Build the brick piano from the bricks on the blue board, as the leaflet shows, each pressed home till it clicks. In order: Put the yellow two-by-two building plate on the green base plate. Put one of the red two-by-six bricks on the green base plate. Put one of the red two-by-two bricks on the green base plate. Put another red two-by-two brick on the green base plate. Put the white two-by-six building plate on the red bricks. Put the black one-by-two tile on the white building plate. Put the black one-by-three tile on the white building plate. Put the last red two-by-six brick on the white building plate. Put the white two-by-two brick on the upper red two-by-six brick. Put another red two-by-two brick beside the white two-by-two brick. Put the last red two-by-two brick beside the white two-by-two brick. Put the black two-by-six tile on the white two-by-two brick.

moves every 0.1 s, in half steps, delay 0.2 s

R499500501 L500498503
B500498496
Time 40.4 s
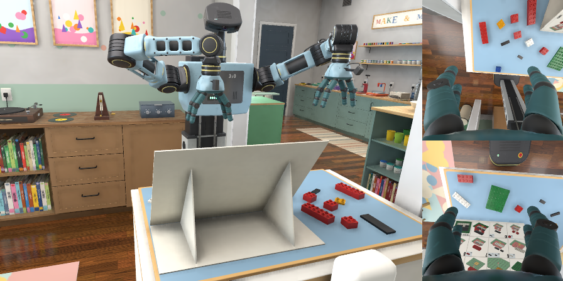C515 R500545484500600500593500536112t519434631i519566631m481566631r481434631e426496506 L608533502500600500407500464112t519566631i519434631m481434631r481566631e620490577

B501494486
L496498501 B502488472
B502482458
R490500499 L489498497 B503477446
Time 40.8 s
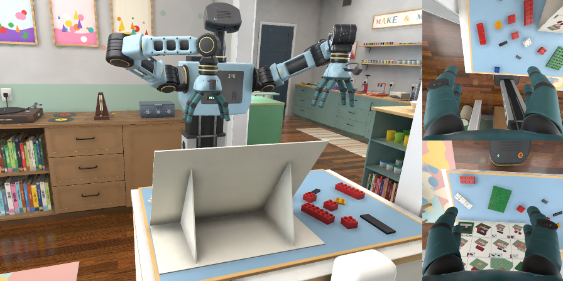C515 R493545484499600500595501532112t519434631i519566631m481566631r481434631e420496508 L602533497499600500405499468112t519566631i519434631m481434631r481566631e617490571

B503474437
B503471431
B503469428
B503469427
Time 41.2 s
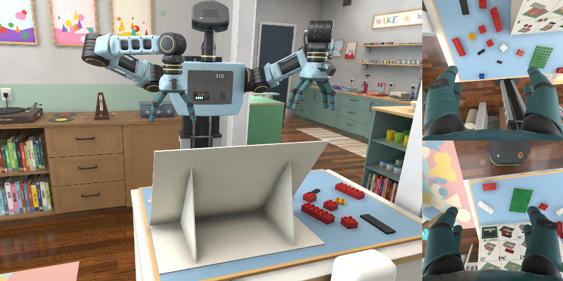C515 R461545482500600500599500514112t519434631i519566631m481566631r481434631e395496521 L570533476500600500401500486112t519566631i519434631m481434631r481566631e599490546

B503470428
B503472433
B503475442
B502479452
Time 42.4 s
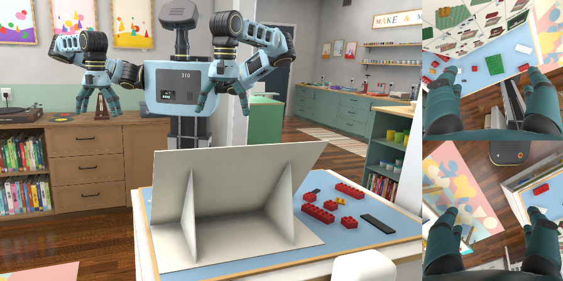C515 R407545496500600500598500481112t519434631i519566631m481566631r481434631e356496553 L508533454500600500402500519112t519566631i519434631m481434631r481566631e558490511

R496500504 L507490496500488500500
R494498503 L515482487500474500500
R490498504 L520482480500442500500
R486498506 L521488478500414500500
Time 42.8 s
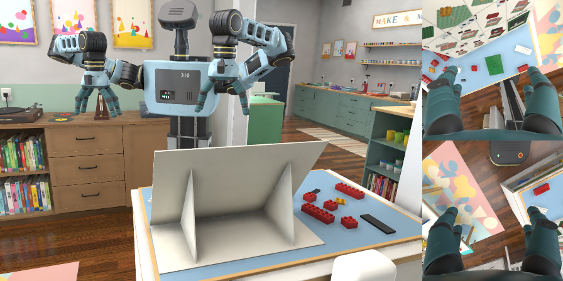C515 R406545496500600500598500481112t519434631i519566631m481566631r481434631e356496554 L509531453500600501401500512112t519566631i519434631m481434631r481566631e557490511

R482500507 L520494480499394499500
R479500507 L517496483499386499500e489490500
R473500507 L515498484499384499500e487488502
R472500509 L515498484500384500500e486488500
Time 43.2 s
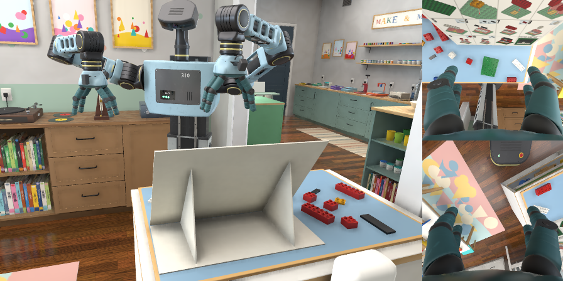C515 R403545497500600500598500481112t519434631i519566631m481566631r481434631e354497556 L512530449500600500411500455112t519566631i519434631m481434631r481566631e556489511

R468498508 L515498484500386500500
R466498509 L514498486500386500500
R465498508 L515498487499386499500
R465500510 L514500488499386499500
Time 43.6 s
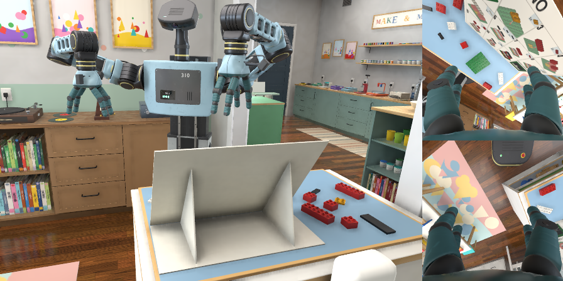C515 R397545498500600500598500481112t519434631i519566631m481566631r481434631e352498559 L515530446500600500462500407112t519566631i519434631m481434631r481566631e554487511

R468500510 L514498488499384499500
R469500509 L513500487500384500500e483492497
R473498507 L514498486500386500500e483498495
R475498506 L514498486500386500500e486504492
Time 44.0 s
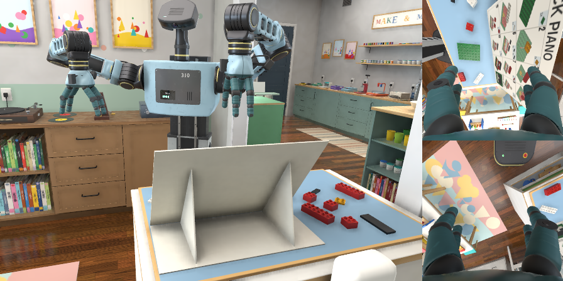C515 R391545499500600500598500481112t519434631i519566631m481566631r481434631e350500563 L517530443500600500532500405112t519566631i519434631m481434631r481566631e552486511

R477498506 L517500486500386500500
R479498507 L515500484499384499500
R482500507 L517502483499384499500e489512489
R483500506 L517502483500386500500
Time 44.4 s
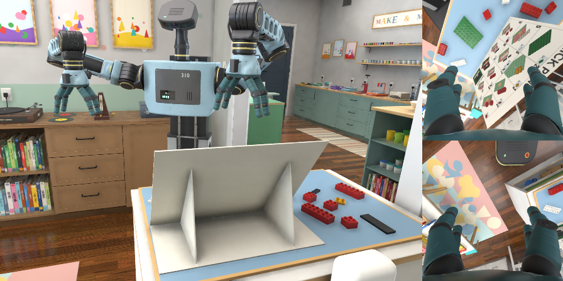C515 R387545500500600500598500481112t519434631i519566631m481566631r481434631e348502565 L520530440500600500586500449112t519566631i519434631m481434631r481566631e550486510

R487500504 L522504480499388501500
R490498504 L522506477500394500500
R493498504 L520512480500426500500
R494498503 L515518487e494520486
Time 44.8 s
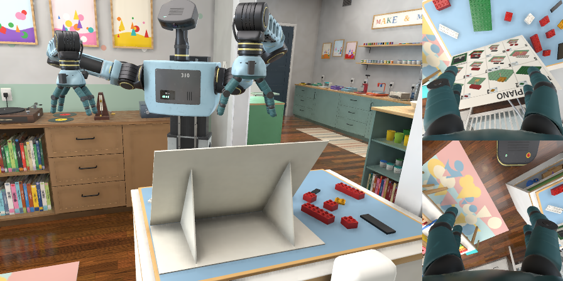C515 R384545500500600500598500481112t519434631i519566631m481566631r481434631e348503567 L523531436500600500599500516112t519566631i519434631m481434631r481566631e548488508

L511516494e503518491
hold
hold
hold
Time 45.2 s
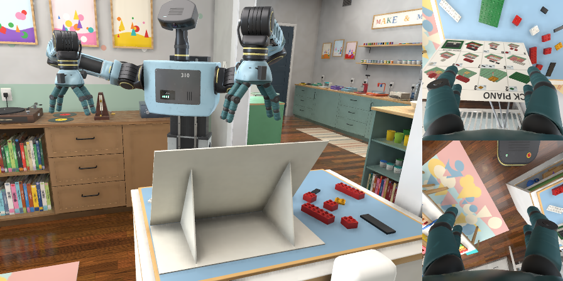C515 R383545500500600500598500481112t519434631i519566631m481566631r481434631e348503567 L525533434500600500595500532112t519566631i519434631m481434631r481566631e548491506

R500500503
hold
hold
R501498504
L500498506
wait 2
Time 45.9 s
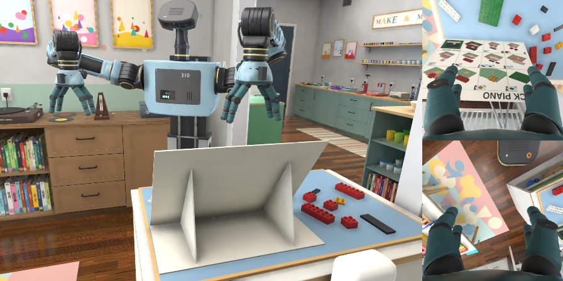C515 R383545500500600500598500481112t519434631i519566631m481566631r481434631e347503567 L525533434500600500595500531112t519566631i519434631m481434631r481566631e548491506

hold
hold
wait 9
L519510512500512500500t500488500i500512500m500512500r500488500
L537522525500528500500
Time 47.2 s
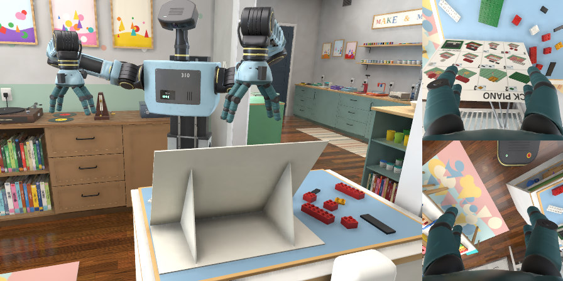C515 R383545501500600500598500481112t519434631i519566631m481566631r481434631e347503567 L525533434500600500595500531112t519566631i519434631m481434631r481566631e548491506

L566540541500556500500t500489500i500511500m500511500r500489500
L587552554500580500500t500489499i500510499m500510499r500489499
L597560561500602500500t500489497i500511499m500511499r500489499
L597562561500614500500t500489491i500511494m500511494r500489494
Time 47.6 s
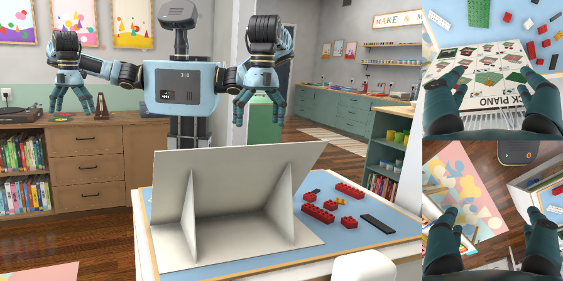C515 R383545501500600500598500481112t519434631i519566631m481566631r481434631e347503567 L535539440500600500600500503087t519551631i519448631m481448631r481552631e561492512

L591560555500620500500t500482482i500513487m500513487r500487486
L587558548501620499500t500485484i500517483m500517483r500484483
L583556544501622499500t500493493i500512488m500512488r500488488
L581556540501622499500t500498500i500507497m500507497r500493497
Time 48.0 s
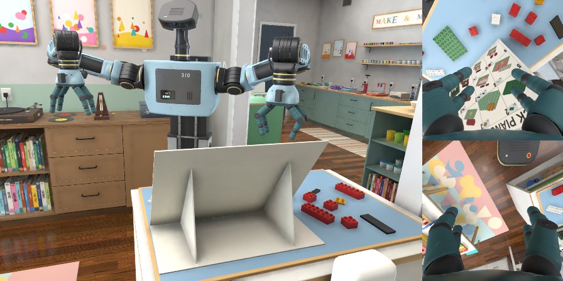C515 R383545501500600500598500481112t519434631i519566631m481566631r481434631e347503567 L551550449500600499577500436049t519530615i519465620m481465620r481535620e577501522

L578554537501622499500t500499498i500503496m500503496r500497496
L577554536501622499500t500495497i500506498m500506498r500494498
L575556534499622499500t500490494i500514493m500514493r500485493
L574556533499622499500t500499499i500502498m500502498r500498498
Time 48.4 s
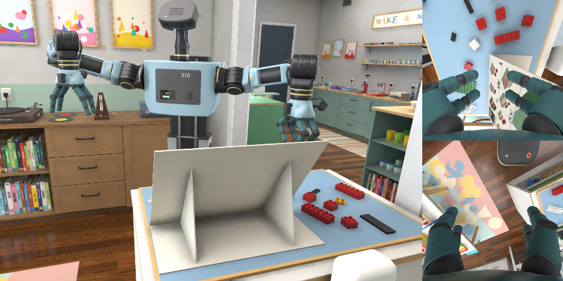C515 R383545501500600500598500481112t519434631i519566631m481566631r481434631e347503567 L566560456500600500512500401038t519527612i519473614m481473614r481527614e586510530

L577556533499622499500t500497497i500507494m500507494r500493494
L578556531500622497500t500505502i500493501m500493501r500507501
L580558533500622497500
L581560531500622497500i500493502m500493502r500507502
